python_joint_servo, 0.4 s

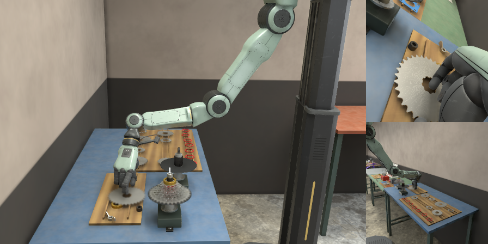R joints -15 27 56 39 -73 -80, 610 279 25, 2 4 -100, 7 100 4, 34, tips 21 19 135, 20 93 136, 8 52 90, -14 48 80. Torso joints 752. Base. Camera 298 1452 678, 9 -95 -30, -99 -10 2
arm.servo_j([-0.265, 0.480, 0.984, 0.673, -1.265, -1.388])
arm.gripper.move(0.034)
arm.move_thumb(0.021, 0.019, 0.135)
arm.move_index(0.020, 0.093, 0.136)
arm.move_middle(0.008, 0.052, 0.090)
arm.move_ring(-0.014, 0.048, 0.080)
torso.move(0.752)
base.move(0.000, 0.000, 0.000)

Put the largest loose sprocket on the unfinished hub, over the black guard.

arm.servo_j([-0.264, 0.490, 0.934, 0.682, -1.234, -1.416])
arm.gripper.move(0.035)
arm.move_index(0.020, 0.094, 0.136)
arm.move_ring(-0.014, 0.049, 0.080)
